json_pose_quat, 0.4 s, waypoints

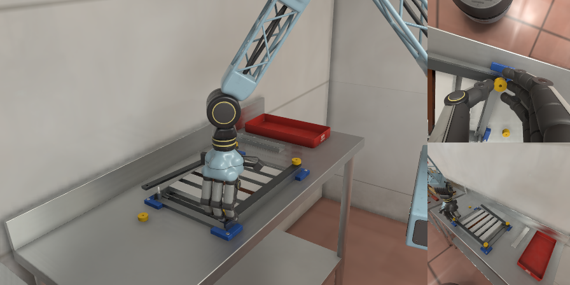R 605 178 68, -1 4 -100, -5 100 4, 23, tips 0 -21 176, 30 15 177, 0 25 179, -30 15 177. Camera 169 1003 665, 45 -80 -40, -88 -47 -5
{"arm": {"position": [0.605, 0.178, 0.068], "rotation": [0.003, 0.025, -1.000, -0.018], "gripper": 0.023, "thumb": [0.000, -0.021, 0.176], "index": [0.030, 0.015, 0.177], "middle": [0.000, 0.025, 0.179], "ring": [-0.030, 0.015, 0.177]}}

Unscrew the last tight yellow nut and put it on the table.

{"arm": {"position": [0.608, 0.179, 0.068], "rotation": [0.012, 0.439, -0.898, -0.015], "gripper": 0.008, "thumb": [0.000, -0.010, 0.171], "index": [0.030, 0.014, 0.176], "middle": [0.000, 0.011, 0.174], "ring": [-0.030, 0.013, 0.176]}}
